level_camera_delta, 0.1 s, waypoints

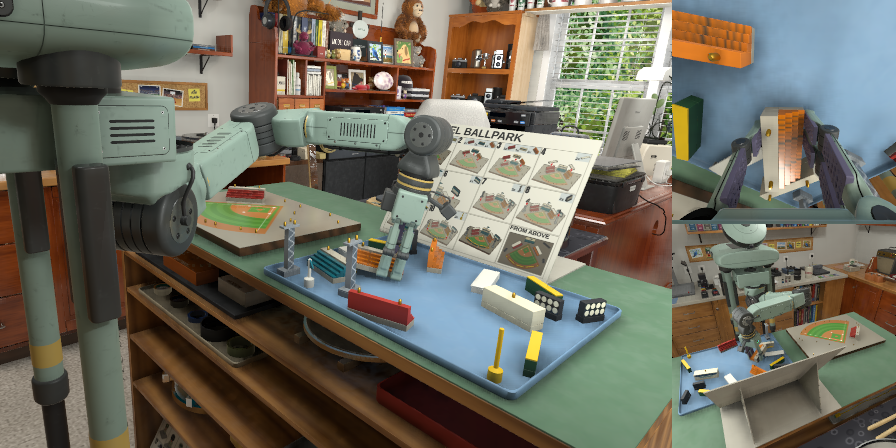R 119 323 882, -19 98 2, -10 0 -100, 46. Base. Camera 349, 1 27 96, 100 -5 0

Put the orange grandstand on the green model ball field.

R500499500500500500490 B500500500
